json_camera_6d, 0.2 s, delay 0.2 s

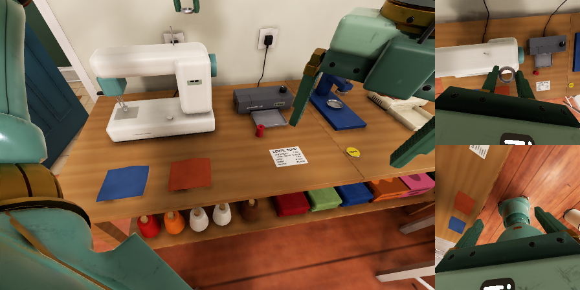R 159 -14 227, -1 68 74, 81 44 -39, 110. L -75 -342 441, 4 39 92, 99 13 -10, 37. Camera 487, 0 -67 -74
{"right": {"position": [0.159, -0.014, 0.227], "rotation": [0.587, -0.594, 0.550, 0.810, 0.436, -0.393], "gripper": 0.110}, "left": {"position": [-0.075, -0.342, 0.441], "rotation": [0.154, -0.912, 0.381, 0.987, 0.126, -0.097], "gripper": 0.037}}

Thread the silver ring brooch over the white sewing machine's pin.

{"right": {"position": [0.160, -0.014, 0.227], "rotation": [0.587, -0.595, 0.550, 0.810, 0.436, -0.394], "gripper": 0.110}, "left": {"position": [-0.131, -0.359, 0.475], "rotation": [0.068, -0.920, 0.387, 0.998, 0.061, -0.032], "gripper": 0.027}}
